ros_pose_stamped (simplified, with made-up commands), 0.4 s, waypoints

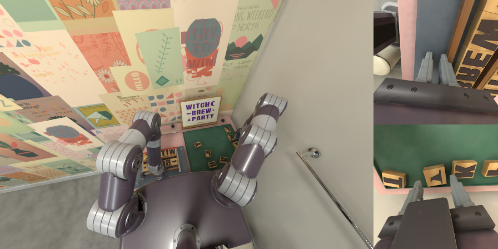R 359 -480 68, 1 0 -100, 99 15 1, 58. L 249 105 30, 0 1 -100, 100 1 0, 17. Base. Head -12 54. Camera 13 -20 897, 57 -11 -81, -20 -98 0
right_pose: {position: {x: 0.3595, y: -0.4798, z: 0.0682}, orientation: {x: 0.650, y: 0.760, z: 0.004, w: 0.002}}
right_gripper: {position: 0.0579}
left_pose: {position: {x: 0.2492, y: 0.1046, z: 0.0304}, orientation: {x: -0.705, y: -0.709, z: -0.005, w: 0.004}}
left_gripper: {position: 0.0169}
base: {forward: 0.0000, left: 0.0000, turn_left: 0.000}
head: {pan: -0.202, tilt: 0.950}

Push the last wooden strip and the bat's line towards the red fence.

right_pose: {position: {x: 0.3598, y: -0.4785, z: 0.0689}, orientation: {x: 0.650, y: 0.760, z: 0.003, w: 0.002}}
left_pose: {position: {x: 0.2749, y: 0.1059, z: 0.0282}, orientation: {x: -0.705, y: -0.709, z: -0.003, w: 0.002}}
base: {forward: 0.0000, left: 0.0001, turn_left: 0.000}
